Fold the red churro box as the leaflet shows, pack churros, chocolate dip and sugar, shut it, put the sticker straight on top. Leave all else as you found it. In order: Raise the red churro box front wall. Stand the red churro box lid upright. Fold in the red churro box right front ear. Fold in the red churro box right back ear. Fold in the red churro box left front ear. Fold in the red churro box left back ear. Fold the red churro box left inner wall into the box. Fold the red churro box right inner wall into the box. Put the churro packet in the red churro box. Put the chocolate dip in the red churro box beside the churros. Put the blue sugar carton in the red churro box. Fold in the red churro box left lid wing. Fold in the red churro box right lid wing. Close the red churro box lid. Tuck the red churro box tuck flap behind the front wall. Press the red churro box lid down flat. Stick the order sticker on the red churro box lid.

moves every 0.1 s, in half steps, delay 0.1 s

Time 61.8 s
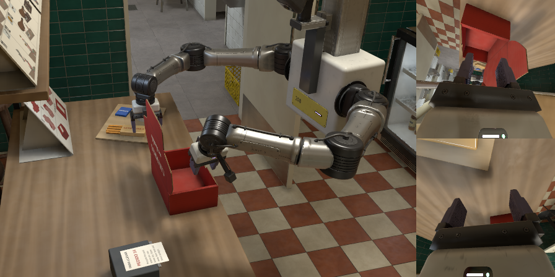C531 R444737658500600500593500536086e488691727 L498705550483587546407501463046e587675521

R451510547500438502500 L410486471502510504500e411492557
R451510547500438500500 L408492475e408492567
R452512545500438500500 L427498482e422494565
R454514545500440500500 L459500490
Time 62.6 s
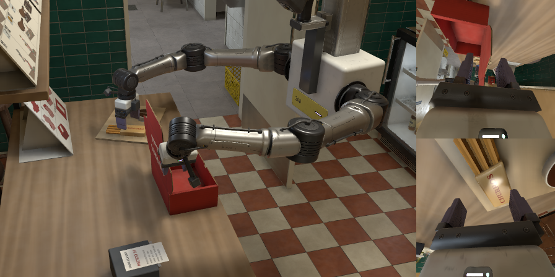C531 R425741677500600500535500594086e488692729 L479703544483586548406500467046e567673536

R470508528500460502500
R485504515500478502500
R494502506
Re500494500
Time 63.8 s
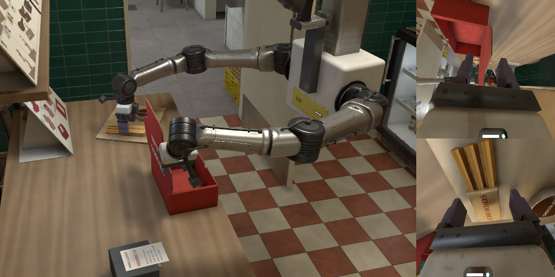C531 R424750682500600500511500599086e489695730 L479703544483586548406500467046e567673536

R500518498
R500508500
hold
hold
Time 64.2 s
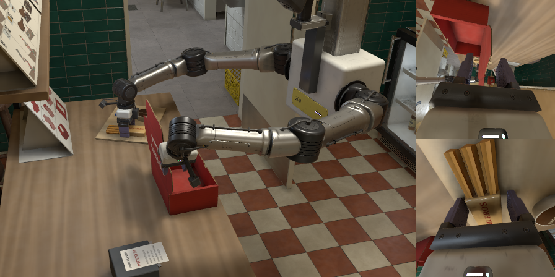C531 R424754682500600500511500599073e489698730 L479703544483586547406500467046e567673536

hold
hold
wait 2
R500500500500498500494
hold
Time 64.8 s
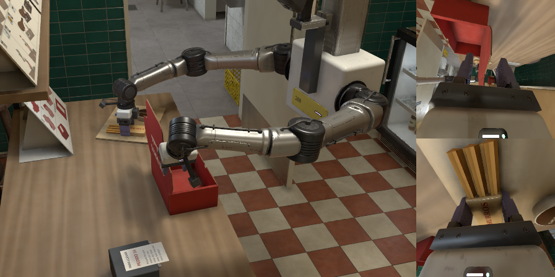C531 R423754682500600500511500599057e489698730 L479703544483586547406500467046e567673536

R500500500500500500500
hold
R500496500
R500478500
R502456498
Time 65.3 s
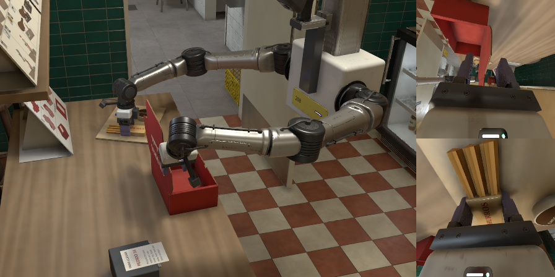C531 R424754682500600500511500599056e489697730 L479703544483586547406500467046e567673536

R517440483500504500500e499468512
R536440466500510500500
R557454447500514500500
R572472434500516498500
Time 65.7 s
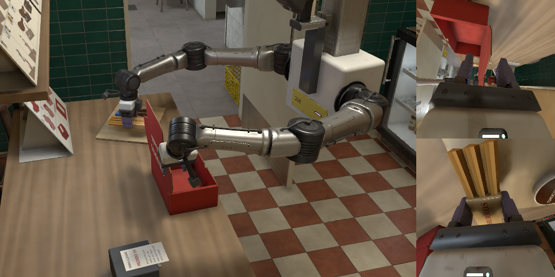C531 R430741676499600500517500599056e489691733 L479703544483586548406500467046e567673536

R578480427500518498500
R578480425500518498500 L500500500
R578480427500518500500e495492482
R580480425500520500500e492490472
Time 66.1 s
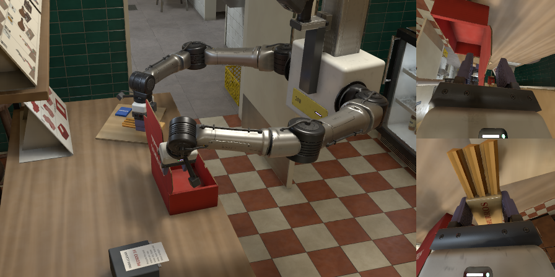C531 R445737662500600500528500596056e489691732 L479703544483586547406500467046e567673536

R580480425500520498500e492488468
R578482425500518498500
R574482422500518498500
R569482418500520500500
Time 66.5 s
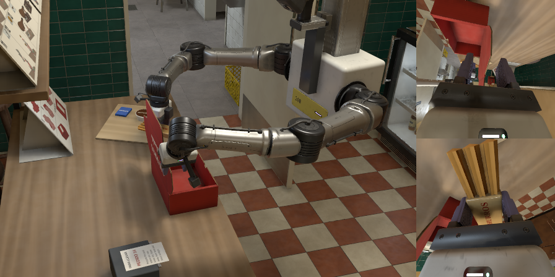C531 R462733647500600500541500591056e487689726 L479703544483586547406500467046e567673536

R557488409500520500500
R544492401500518500500
R534496396500518500500
R528498394498518500500e504496402
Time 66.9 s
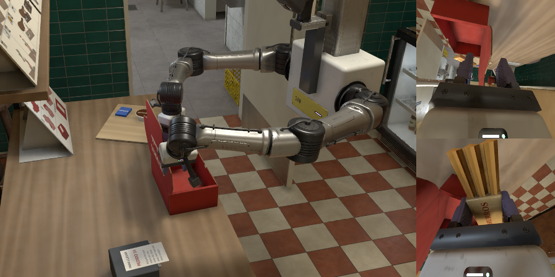C531 R473731627500600501554500584056e486689710 L479703544483586547406500467046e567673536

R524500394498518500500e510494399
R524500394500518500500e518498397
R524500394500520500500e524500394
R524500396498518500500e528494400
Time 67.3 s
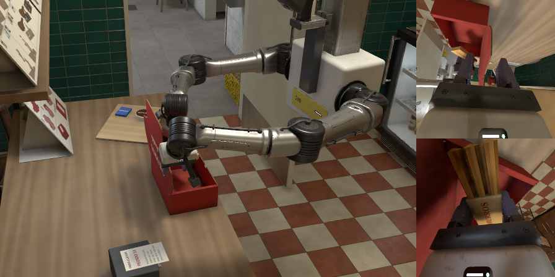C531 R478731605500600501565499576056e488689688 L479703544483586548406500467046e567673536

R521502413498516500500
R516496433500512502500
R508496463500506502500
R501500488
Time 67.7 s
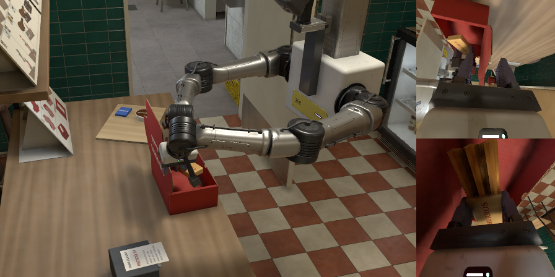C531 R483731587500600501573500569056e494688669 L479702544483586547406500467046e567674536

hold
hold
R498538498
R498576496
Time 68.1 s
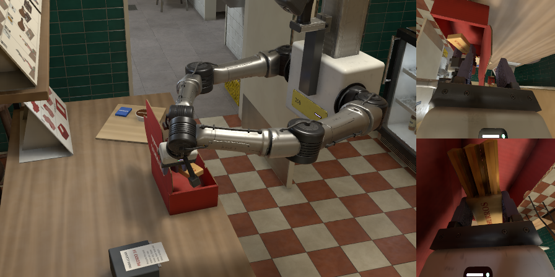C531 R482731587499600500573500569056e495688668 L479703544483586548406500467046e567674536

R498598498
R498590500
R498570500
R498546500
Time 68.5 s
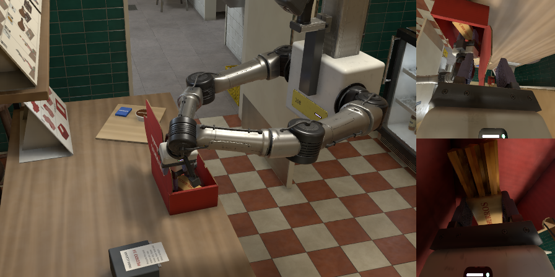C531 R482751587500600500573500569056e496698667 L479703544483586547406500467046e567674536

R498524500
R500512500
R500504500
hold
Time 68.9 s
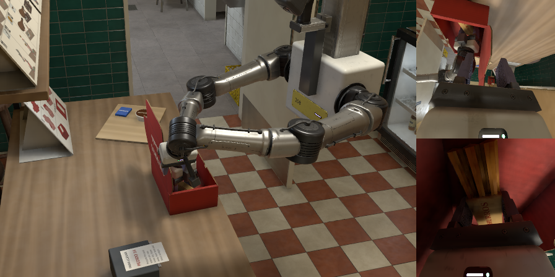C531 R482756587500600500573500569056e497702667 L479703544483586547406500467046e567674536

hold
R500500500500502500511
hold
R500500500500500500500
hold
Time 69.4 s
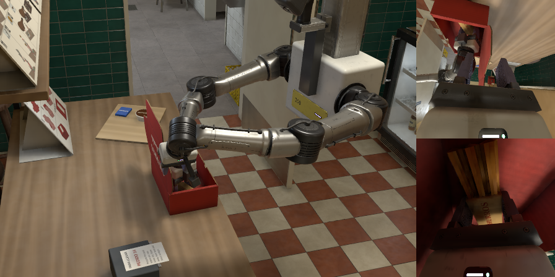C531 R482756587500600500573500568056e497702667 L479703544483586547406500467046e567674536

hold
hold
R500486500e496482500
R500460500e494472502
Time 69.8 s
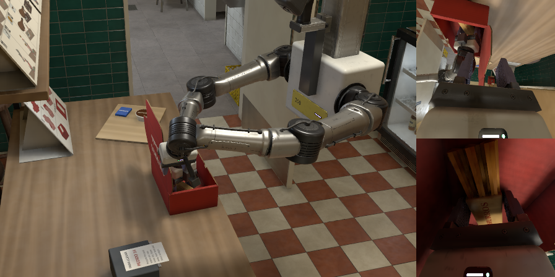C531 R482756587500600500573500568067e497702667 L479703544483586547406500467046e567674536

R500428502e490460507
R502406502
R497408522500502500526
R491430555500504500500
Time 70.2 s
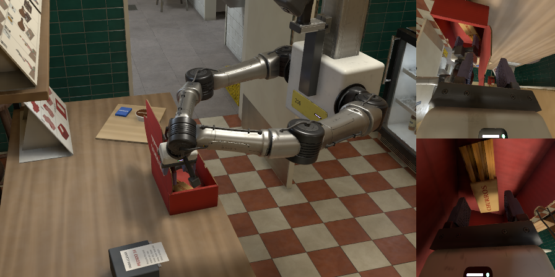C531 R482740587500600500573500568067e495694668 L479703544483586547406500467046e567674536

R481456585500508500500
R476478604502510498500
R474490608502510498500e474494604
R474494608500510500500e480492607 Le500496500
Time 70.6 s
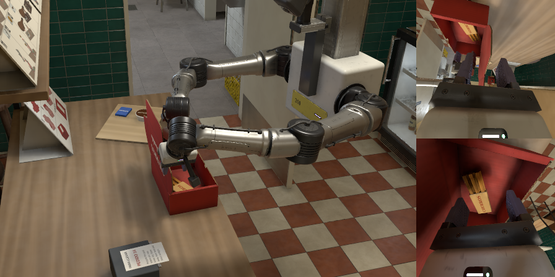C531 R477731608500600500578500563083e488689689 L479703544483586548406500467046e567673536

R474496608500510500500
R472500608502510498500
R470496608500510498500
R466506604500510500500
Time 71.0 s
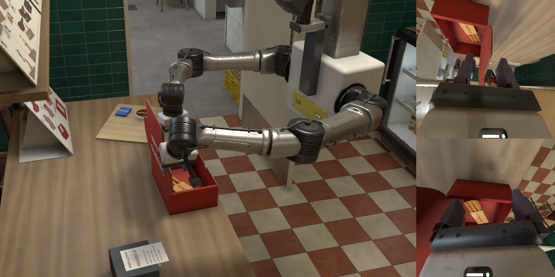C531 R472730628500600500581500558093e486689706 L479703544483586548406500467046e567674536

R462510602502510500500e509502594
R460514600502510500500e513500585
R458516601500510500500e517504583
R458518601500510500500e521506581
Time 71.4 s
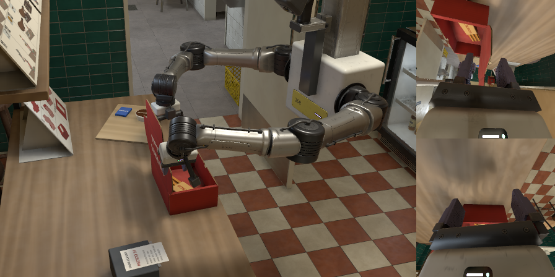C531 R463733653500600500586500551093e488690730 L479703544483586547406500467046e567673536

R458516601500510500500e522502575
R456516599500510500500
R456516601500510500500
R456516601500510500500
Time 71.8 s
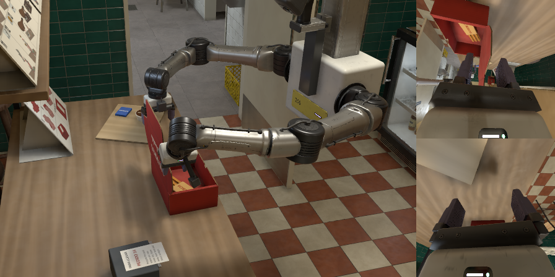C531 R455736671500600500589500546093e492690742 L479703544483586547406500467046e567674536

R458518599502510500500
R458516599502510500500
R458516599500510500500
R456516601500510500500e524496541
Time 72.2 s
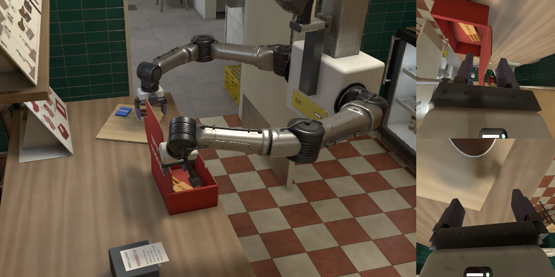C531 R446739692500600500592500539093e497692754 L479703544483586547406500467046e567673536

R461514592500510500500
R466510576500508500500
R479510549
R489504523
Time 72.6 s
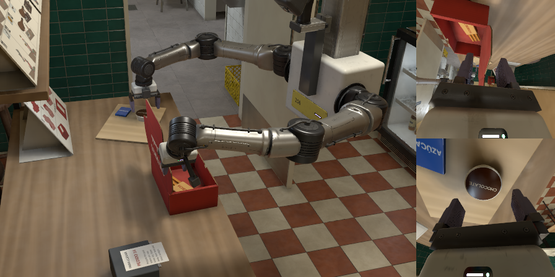C531 R438742710501600500594500533093e502692761 L479703544483586548406500467046e567674536

hold
hold
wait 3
R500500498
hold
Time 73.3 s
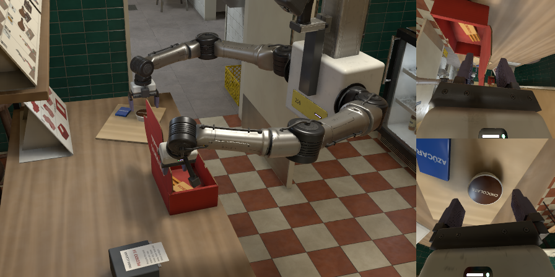C531 R437742712500600500594500533093e502692761 L479703544483586547406500467046e567674536

R500500498
hold
hold
R502518500
R502534502
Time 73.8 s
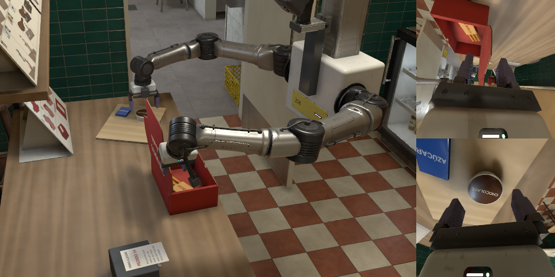C531 R437743711500600500594500533093e502692761 L479703544483586547406500467046e567673536

R502542502
R500538502500502500475
R500526500
R500516500
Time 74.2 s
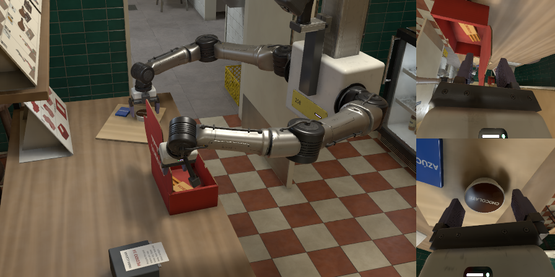C531 R437751712500600500595500532092e502695761 L479703544483586547406500467046e567674536

hold
R500502500
hold
hold
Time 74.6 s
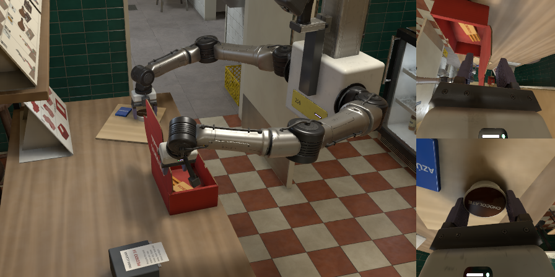C531 R437752712500600500595500532072e502695761 L479703544483586547406500467046e567674536

R500478500500500500496
R502456496
R509440477
R519442455e494478492
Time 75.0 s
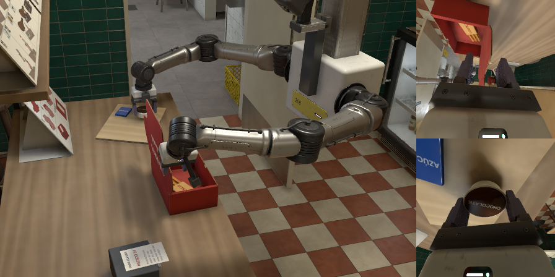C531 R438746711500600500595500532072e502694761 L479703544483586547406500467046e567674536

R532458428e487484481
R541476412e480488471
R545486403e476496461
R542484401
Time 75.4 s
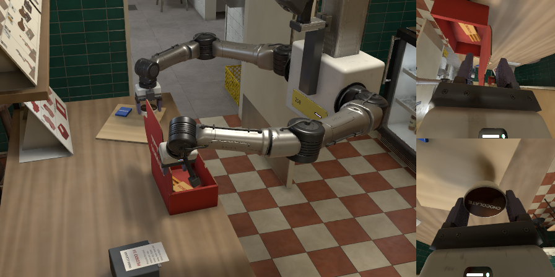C531 R445739695500600500595500532072e500690757 L479703544483586547406500467046e567673536

R542484401
R542486401
R545484403
R545484403e475490439
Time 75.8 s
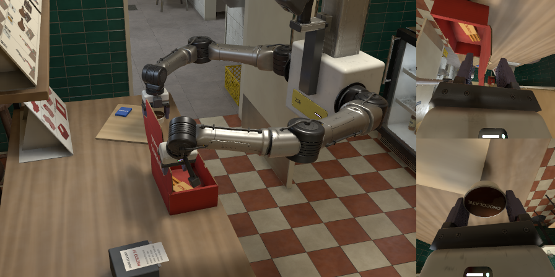C531 R454735674500600500595500532072e494691747 L479703544483586547406500467046e567673536

R544484401
R542484401
R542484401
R543486403
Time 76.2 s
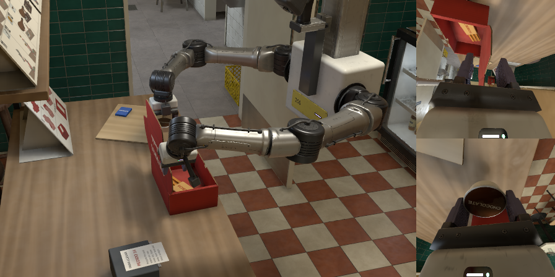C531 R464732654500600500595500532072e489689733 L479703544483586547406500467046e567673536

R540490402
R536492400
R532494396e492490402
R528496396
